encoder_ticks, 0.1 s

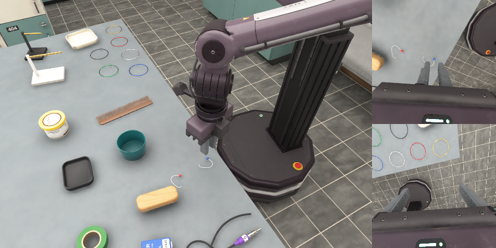R joints -47 141 40 80 -77 35 120, 550 -347 1071, 0 0 -100, 0 -100 0, 110. L joints 111 53 -129 89 -68 13 61, 514 357 906, 0 0 -100, -89 -45 0, 17. Torso joints 731. Camera 698 740 1467, -21 -63 -75, -94 33 -1
1516,3651,2500,2959,1176,2445,3419,110,3311,2648,578,3057,1275,2192,2742,17,731

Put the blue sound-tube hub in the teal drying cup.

1515,3652,2500,2958,1177,2445,3419,110,3250,2652,619,3037,1282,2164,2735,17,731
